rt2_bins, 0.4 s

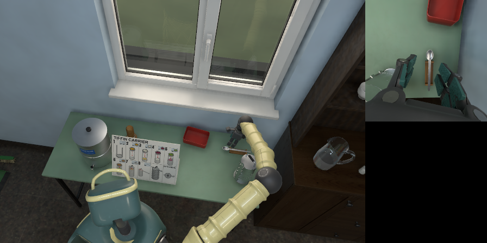R 905 -169 167, -2 14 -99, 100 9 -1, 56. Base. Camera -106 -298 1735, 51 25 -82, 49 -87 4

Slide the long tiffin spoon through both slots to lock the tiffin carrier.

0 137 139 80 137 128 168 128 128 128 128
